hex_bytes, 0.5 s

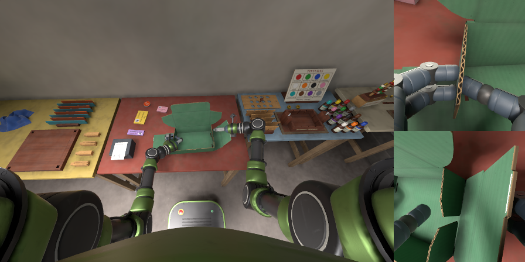R 147 765 482, -48 76 43, 87 38 30, 64, tips 0 -41 140, 12 40 141, -12 40 141. L -148 845 481, 12 47 88, 99 -6 -11, 0, tips 0 7 128, 12 -7 131, -12 -8 129. Base. Camera 881, 0 85 52, 100 0 0

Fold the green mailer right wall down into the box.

6CE621A8C61F76D8397038007D782480082B83780082381B800800800800800800FF4800800800800800800800800800800800800
